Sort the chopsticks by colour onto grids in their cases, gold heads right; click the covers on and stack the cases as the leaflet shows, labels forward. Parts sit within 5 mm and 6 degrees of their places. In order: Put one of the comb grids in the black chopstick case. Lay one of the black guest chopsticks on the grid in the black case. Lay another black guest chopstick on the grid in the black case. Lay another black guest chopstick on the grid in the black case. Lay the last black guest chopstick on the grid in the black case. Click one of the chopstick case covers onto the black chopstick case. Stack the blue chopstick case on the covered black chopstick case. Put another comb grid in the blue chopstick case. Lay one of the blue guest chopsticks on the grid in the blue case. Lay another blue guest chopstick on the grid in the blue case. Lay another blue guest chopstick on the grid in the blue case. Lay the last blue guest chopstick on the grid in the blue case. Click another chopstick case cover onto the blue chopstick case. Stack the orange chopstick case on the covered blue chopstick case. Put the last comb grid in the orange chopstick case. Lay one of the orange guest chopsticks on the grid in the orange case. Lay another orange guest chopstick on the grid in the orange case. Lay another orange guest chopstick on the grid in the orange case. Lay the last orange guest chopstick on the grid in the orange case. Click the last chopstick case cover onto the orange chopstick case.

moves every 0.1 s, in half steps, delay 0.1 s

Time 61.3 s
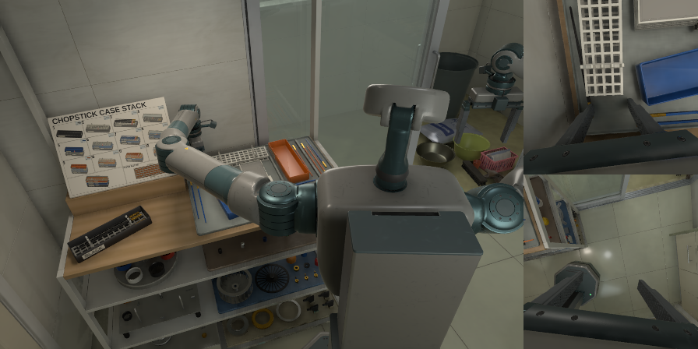C538 R663670496500600500600500491128e716617432 L419734568500600500533500406078e421656483

L486470523512498505460
L476476544519498508476
L469486556525498508500
L472494552523500508500
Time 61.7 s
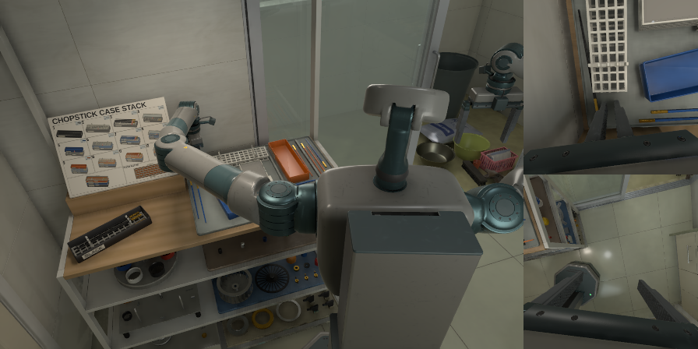C538 R663670496500600500600500491128e716617432 L416730573497600507534507406015e421654483

L479498538518500505500
L488498521
hold
hold
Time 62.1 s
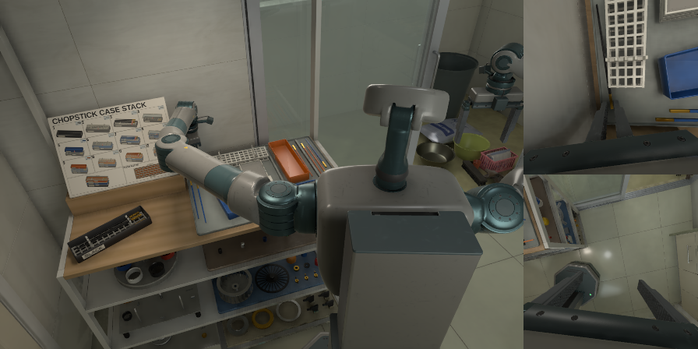C538 R662670496500600500600500491128e716617432 L412729579495599516534517407015e421655483

hold
hold
L500502498
L502508498
L502518498
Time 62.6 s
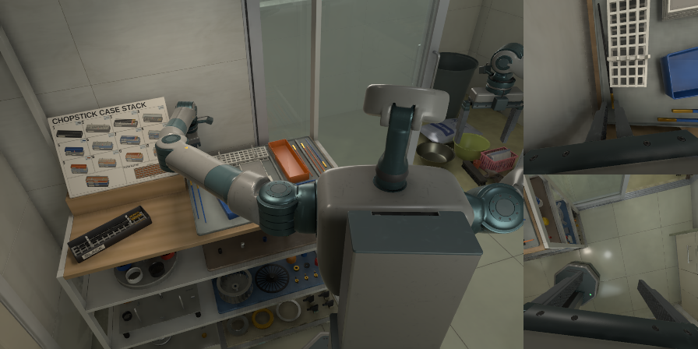C538 R662670496500600500600500491128e716617432 L412730579495599516534517407015e421655483

L502526498
L500524498
L500518498e507502507
L500510498e506500502
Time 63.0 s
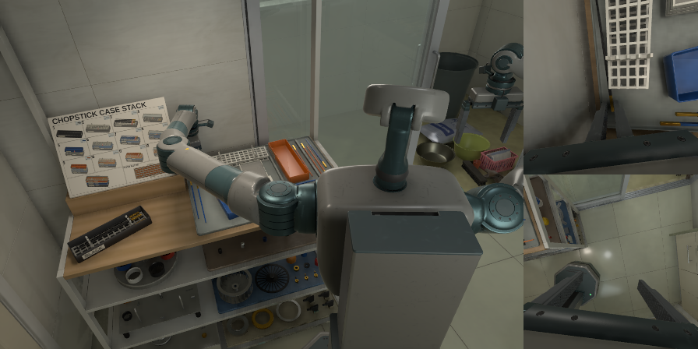C538 R662670496500600500600500491128e716617432 L412734579495599516534517407015e422657484

hold
hold
L502500498500500502485
hold
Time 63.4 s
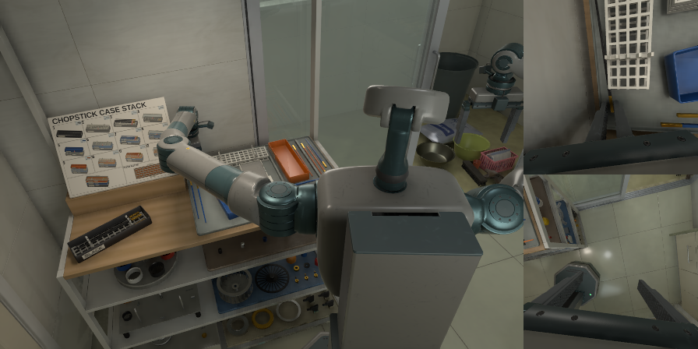C538 R663670496500600500600500491128e716617432 L412735579494598516534517407007e422656484

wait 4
L500494498
L500488500
L500476500
L500464500
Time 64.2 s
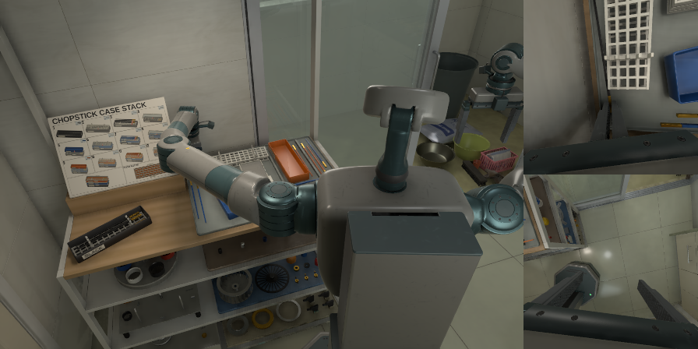C538 R662670496500600500600500491128e716617432 L412734579494598516534517407006e422656484

L500448498502498498500
L500436496
L500422498
L502418496500500500500
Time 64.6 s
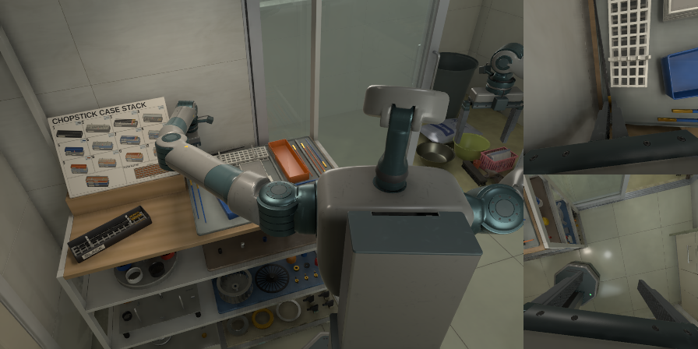C538 R662670496500600500600500491128e716617432 L412726580494598517534518408006e421652483

L503424490
L508438479
L514458449
L525476418498500500500
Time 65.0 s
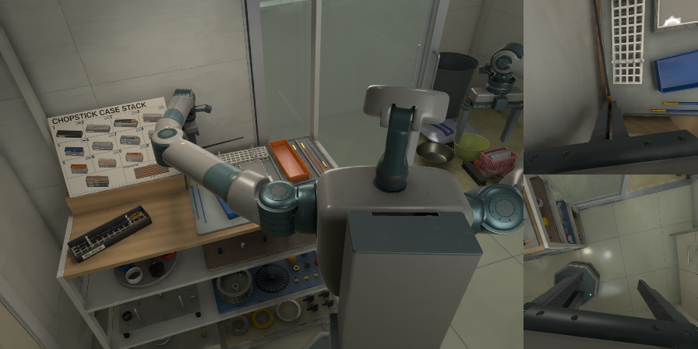C538 R663670496500600500600500491128e716617432 L413713577494598517534518408006e418648480

L536488381496496498500
L548496353493488493500
L558498336489468489500e436498394
L562498327485444485500
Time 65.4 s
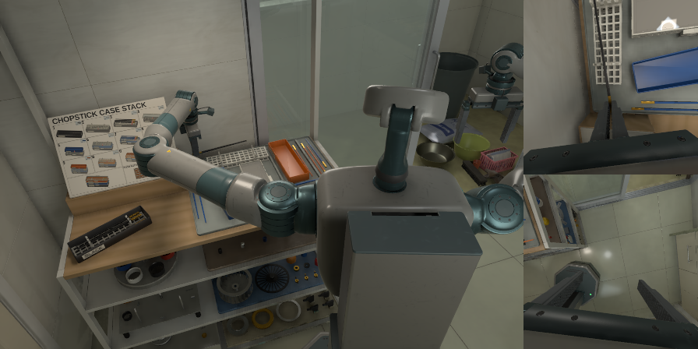C538 R662670496500600500600500491128e716617432 L419712559494599515538517409006e406648462

L567500325483420485500
L567500325481404484500
L566500327483394487500
L564498329487390489500
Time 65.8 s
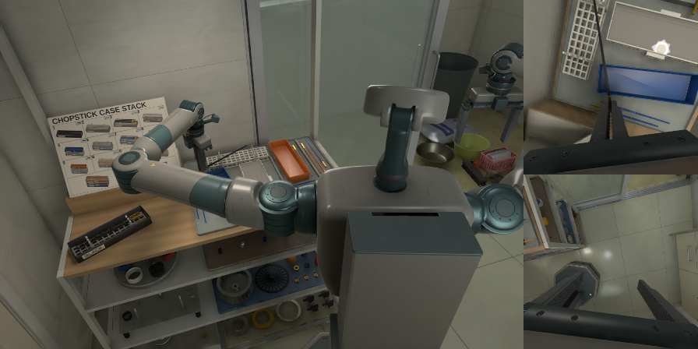C538 R663670496500600500600500491128e716617432 L430712531497600506575506434006e399648446

L560498328491388491500
L554498328494386496500
L542500329496382496500
L528500336496382498500
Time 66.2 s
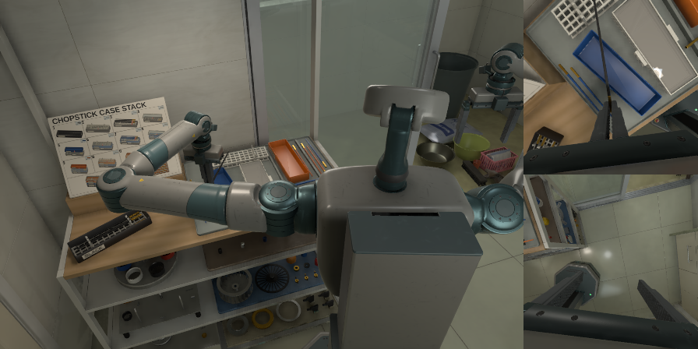C538 R662670496500600500600500491128e716617432 L440712503499600501600501492006e394650428

L500500352498382498500e487516370
L470498371498382498500e495518365
L434498402498382498500e501520370
L401498436498382498500e505516386
